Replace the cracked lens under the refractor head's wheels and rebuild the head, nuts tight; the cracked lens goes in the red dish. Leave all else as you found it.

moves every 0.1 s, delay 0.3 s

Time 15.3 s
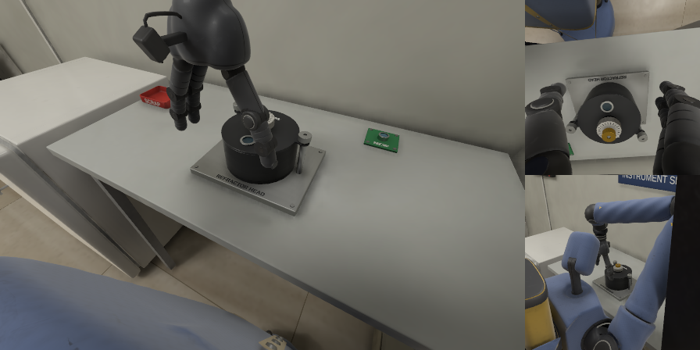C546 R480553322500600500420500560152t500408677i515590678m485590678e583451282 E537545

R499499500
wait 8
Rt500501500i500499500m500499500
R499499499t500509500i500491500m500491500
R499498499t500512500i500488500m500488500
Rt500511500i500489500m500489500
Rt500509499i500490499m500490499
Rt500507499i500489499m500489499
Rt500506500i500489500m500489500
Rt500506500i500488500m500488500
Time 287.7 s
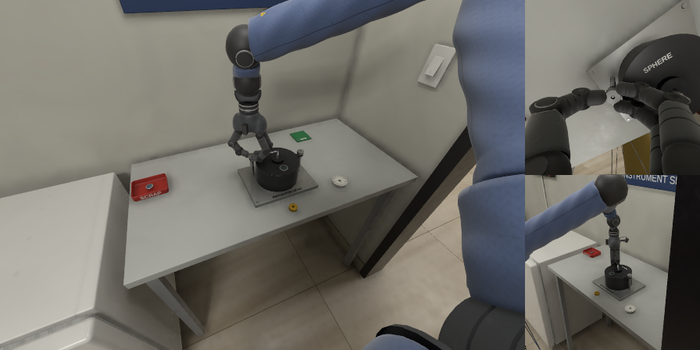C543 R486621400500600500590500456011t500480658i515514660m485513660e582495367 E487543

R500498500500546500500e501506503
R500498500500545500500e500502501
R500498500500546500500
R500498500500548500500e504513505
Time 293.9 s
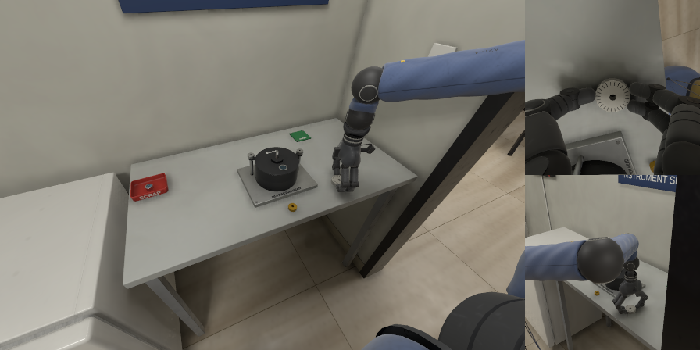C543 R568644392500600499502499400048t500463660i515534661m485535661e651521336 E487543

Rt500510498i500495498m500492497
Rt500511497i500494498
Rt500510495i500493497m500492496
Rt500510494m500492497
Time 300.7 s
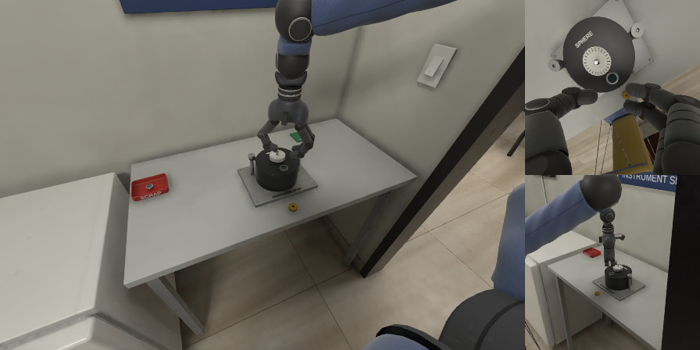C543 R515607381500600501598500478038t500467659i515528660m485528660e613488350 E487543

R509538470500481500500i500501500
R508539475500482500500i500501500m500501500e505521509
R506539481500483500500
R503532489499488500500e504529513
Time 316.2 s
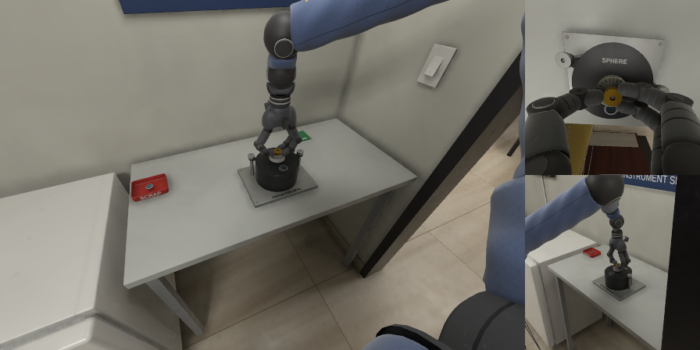C543 R509614397500600500598500521018t500476658i515517660m485517660e601487356 E487543

R499498501500547500500
R499498501500548500500
R499499501500548500500e503510504
R499499501500548500500
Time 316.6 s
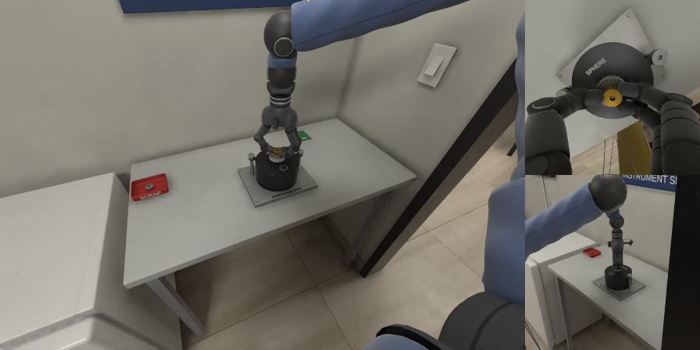C543 R509614397500600500583500444018t500477658i515517660m485517660e603492358 E487543

R499498501500547500500
R500499501500547500500e504510504
R500499500501547499500
R500498500501547499500
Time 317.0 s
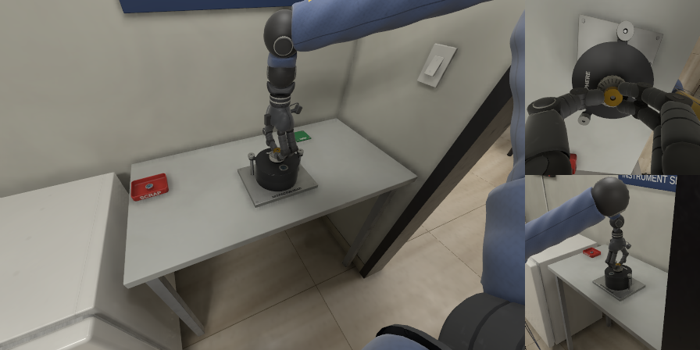C543 R509614398500600500525500403018t500477658i515517660m485518660e605496359 E487543

R500499500500548500500e504510503
R500499500500548500500
R500498500501547500500
R500499500501547500500e504509503
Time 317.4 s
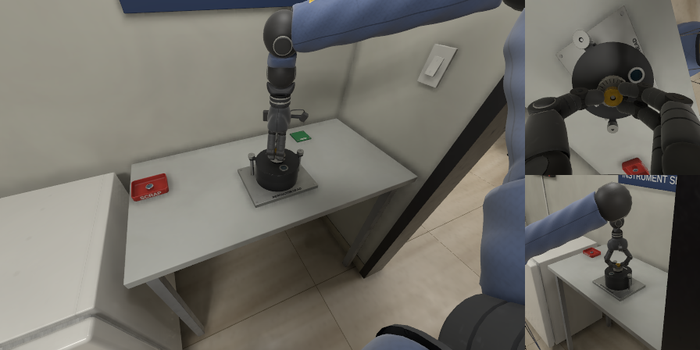C543 R509614397500600500463500407018t500477658i515517660m485517660e606499360 E487543

R500499499500548500500
R500499499500548500500e503508502
R500499499500547500500
R500498499500547499500
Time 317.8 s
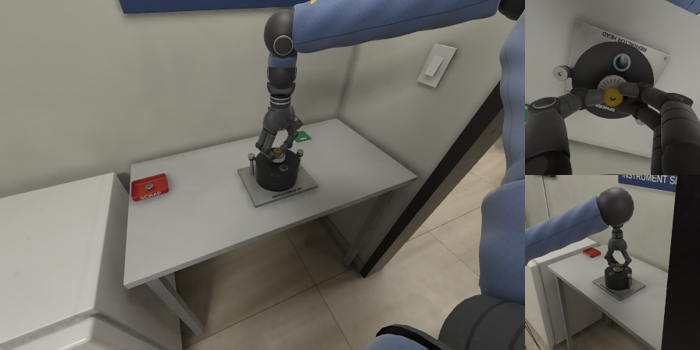C543 R509614397500600500411500455018t500477658i515517660m485517660e608503362 E487543

R500499499500547499500e502508503
R499499498501547500500
R499498498501547500500e503508502
R499499499500546500500
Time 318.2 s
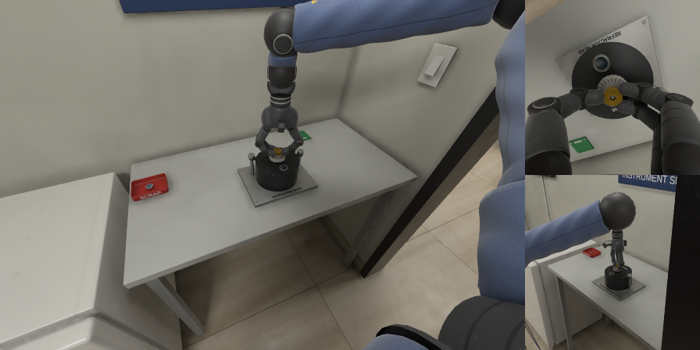C543 R509614397500600500403500524018t500477658i515517660m485517660e608505363 E487543

R499499498500545500500t500506498i500494497m500494498e499499500
R499498498500546500500t500502499i500498499m500498499
R499498498500546499500t500499500i500501500m500501500e500504502
R499499498500531500500t500498499i500502500m500502499
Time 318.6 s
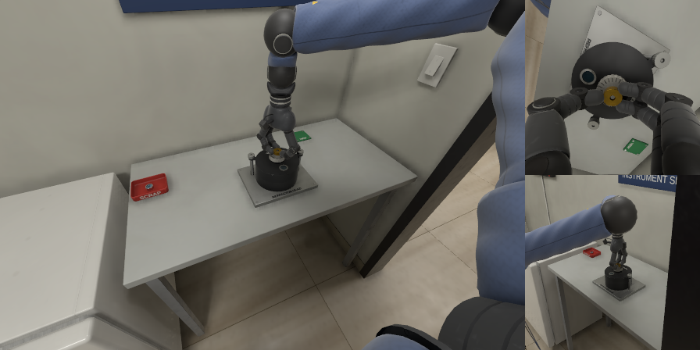C543 R509614397500600500442500581018t500476659i515517660m485517660e609507363 E487543

R499499498501512500500t500497500i500503500m500503500
Rt500496500i500505500m500505500
R499498499500500500500t500495500i500509500m500509500
Rt500499500
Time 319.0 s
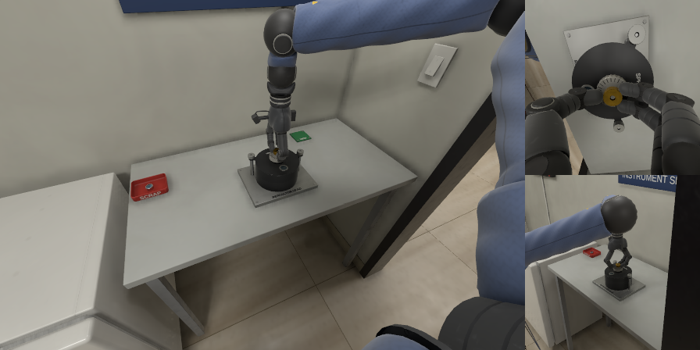C543 R509614397500600500484500599024t500473659i515520660m485520660e609508363 E487543

R499499499i500504500m500504500
R499499499500495500500
R500499499500478500500m500499500e499497499
R500498499500461500500i500499500
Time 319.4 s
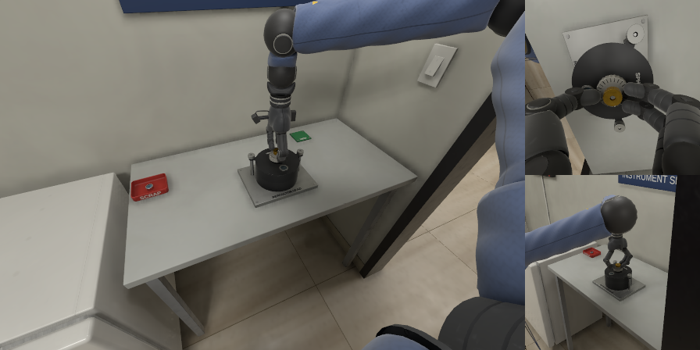C543 R509614397500600500484500599034t500471659i515527661m485527660e609508363 E487543

R499498498500454500500
R499499499500453500500e498495498
R500499500500453500500
R500498499500452500500
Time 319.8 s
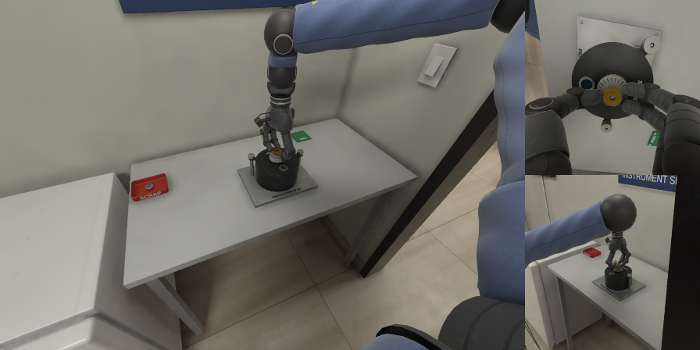C543 R509614397500600500432500574032t500472659i515527660m485527660e609506363 E487543

R500499499500452500500e497495499
R499499499500453500500
R498498499500453500500e497493498
R500498499500453500500
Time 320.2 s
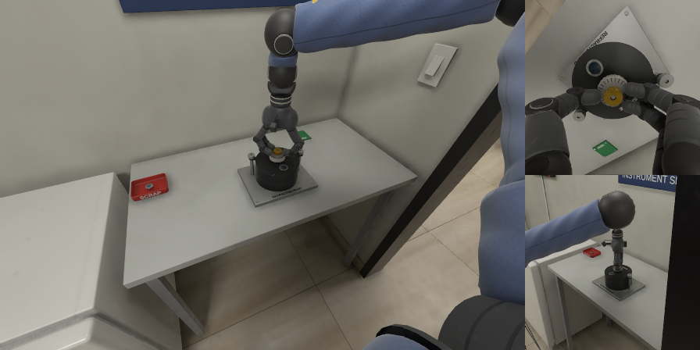C543 R509614397500600500402500519032t500472659i515527660m485527660e608503362 E487543

R499497500500453500500e498494498
R499499500500453500500
R499499499500453500500e497493498
R499498499500453500500
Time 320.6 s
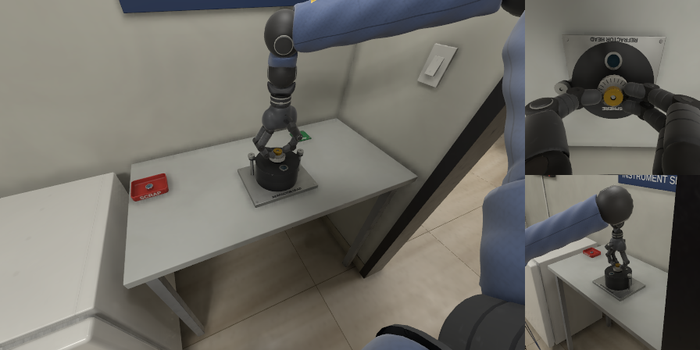C543 R509614398500600500414500450032t500472659i515527660m485527660e607499360 E487543

R499498499500453500500
R499499499500453500500e496494498
R499498499500453500500
R498498499500453500500e496492497
